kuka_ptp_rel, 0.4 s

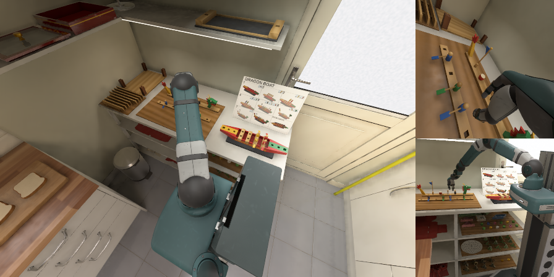R joints 56 61 71 12 0, 470 -591 932, 0 0 -100, 55 -83 0, 18, tips 15 24 124, 15 69 125, 6 44 74. Torso joints 730. Base. Head -65 55. Camera -29 107 1671, 24 -52 -82, -91 -42 0

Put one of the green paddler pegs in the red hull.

PTP_REL {A1 -4.05, A2 5.61, A3 -10.62, A4 5.27, A5 -0.18}
GRIP(17.7)
